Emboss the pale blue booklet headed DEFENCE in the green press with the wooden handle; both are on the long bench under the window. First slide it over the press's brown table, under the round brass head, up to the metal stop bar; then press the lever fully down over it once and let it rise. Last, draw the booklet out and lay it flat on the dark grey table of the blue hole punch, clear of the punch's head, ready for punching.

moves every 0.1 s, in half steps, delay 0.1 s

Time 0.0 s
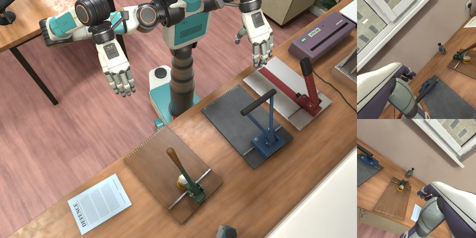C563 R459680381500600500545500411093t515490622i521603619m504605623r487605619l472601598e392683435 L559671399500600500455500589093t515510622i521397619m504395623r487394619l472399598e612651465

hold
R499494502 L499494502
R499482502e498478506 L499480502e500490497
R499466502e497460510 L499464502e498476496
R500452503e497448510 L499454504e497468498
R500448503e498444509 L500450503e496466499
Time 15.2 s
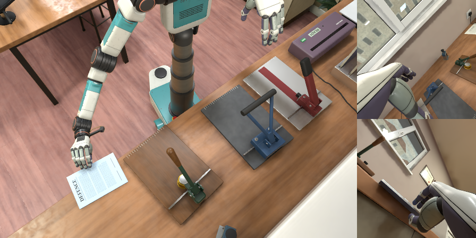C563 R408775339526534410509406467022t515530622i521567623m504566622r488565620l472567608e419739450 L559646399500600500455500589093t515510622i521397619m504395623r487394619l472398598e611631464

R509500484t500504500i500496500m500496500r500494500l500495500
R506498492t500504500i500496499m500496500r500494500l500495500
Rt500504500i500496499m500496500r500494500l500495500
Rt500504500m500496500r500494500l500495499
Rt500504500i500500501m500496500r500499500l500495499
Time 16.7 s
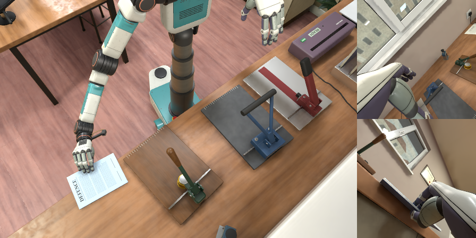C563 R411775335526534410509406467002t515540621i521557622m504558623r488557619l472555607e421739446 L559646399500600500455500589093t515510622i521397619m504395623r487394619l472398598e611631464

Ri499485495l500499500
Rm500490496
hold
Ri501486495
hold
R498498499
R500488500
R500476500
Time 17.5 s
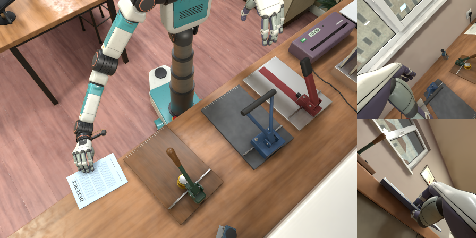C563 R411775335526534410510406467001t515541621i521556621m503557623r487556619l472554607e421739446 L559647399500600500455500589093t515510622i521397619m504395623r487394619l472398598e611631464

R501460498498500499500
R501446498494498498500
R505432496494496498500
R512424494494496498500t503525487
R534430501492496497500t502524488i499484494r501497499
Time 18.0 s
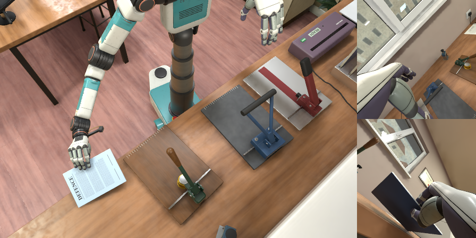C563 R411761335528531409509405470000t516543620i521557622m503556623r487555619l472554607e416738453 L558646399500600500455500589093t515510622i521397619m504395623r487394619l472398598e611630464

R553442512492494497500
R572466524497492498500t502523488i498482493m501491495
R585486530498492499500
R591496535498492499500
R592498533498492499500
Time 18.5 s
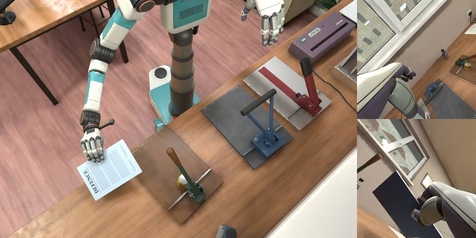C563 R430751340534528410509404474000t515543620i518558622m503556622r488554618l472554607e416740463 L559647399500600500455500589093t515510622i521397619m504395623r487394619l472398598e611631464

R592500533500492500500
R592498533500492500500
R592498533497492500500t502522489i502481493
R592500533498490499500
R591500532500490500500
